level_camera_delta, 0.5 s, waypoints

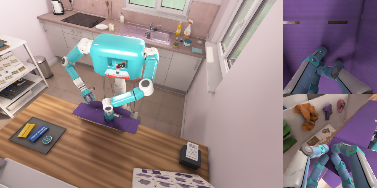R -332 953 775, 62 54 -57, 0 -72 -69, 11, tips 0 -13 123, 12 0 123, 0 12 123, -13 0 123. L -156 958 609, 1 100 6, 46 4 -89, 0, tips 0 -21 110, 17 0 130, 0 -26 131, -21 0 128. Base. Camera 1840, 7 72 69, 100 -10 0

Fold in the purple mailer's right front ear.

R502491443512483495503t500500500i500500500m500503501r500500500 L501511501501500499500t500500499i501500500m500506500r486500503 B500500500
